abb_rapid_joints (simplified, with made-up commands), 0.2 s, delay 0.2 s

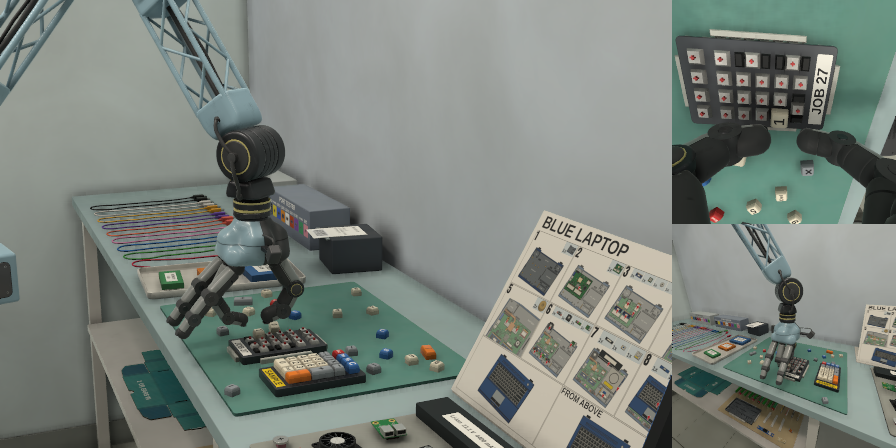R joints 6 32 -35 123 32 35 128, 494 -302 46, 0 1 -100, -98 20 1, 22, tips 0 -24 158, 30 124 157, 0 21 160, -30 124 157. Torso joints 437. Camera -206 -1581 561, 54 81 -24, 83 -56 -1
MoveAbsJ [6.0,31.5,-34.7,123.4,32.0,34.6,127.5], v10, fine, tool0;
g_MoveTo 21.6;
Set_thumb [0.0,-23.6,158.3];
Set_index [30.3,124.1,157.2];
Set_middle [0.0,21.3,160.1];
Set_ring [-30.3,124.1,157.2];
Set_torso [437.5];

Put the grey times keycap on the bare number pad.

MoveAbsJ [1.5,28.5,-33.6,129.2,31.5,31.0,126.8], v200, fine, tool0;
g_MoveTo 22.0;
Set_thumb [0.0,-23.4,158.3];
Set_index [30.3,124.5,156.9];
Set_middle [0.0,21.4,160.0];
Set_ring [-30.3,124.5,156.9];
